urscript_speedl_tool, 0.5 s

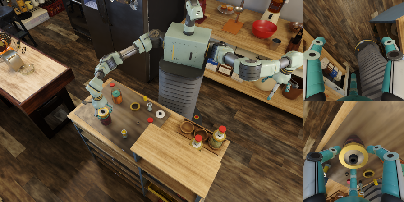R -334 1087 765, 0 100 0, 39 0 92, 73, tips 0 -44 147, 39 22 147, -39 22 147. L 731 940 818, 0 100 0, -58 0 -82, 142, tips 0 82 147, 71 -41 147, -71 -41 147. Base. Camera 1221, -1 79 62, 100 1 0

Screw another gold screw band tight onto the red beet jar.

speedl(in_tool([-0.001, 0.001, 0.016, 0.00, 0.00, 0.00]), a=5) # right
rq_move(161) # right
set_thumb([0.000, 0.062, -0.022]) # right
set_index([-0.074, -0.042, -0.036]) # right
set_middle([0.076, -0.042, -0.037]) # right
speedl(in_tool([0.000, 0.000, 0.000, 0.00, 0.00, 0.00]), a=5) # left
rq_move(0) # left
set_thumb([0.000, 0.000, 0.000]) # left
set_index([0.000, 0.000, 0.000]) # left
set_middle([0.000, 0.000, 0.000]) # left
set_base([0.000, 0.000, 0.000])
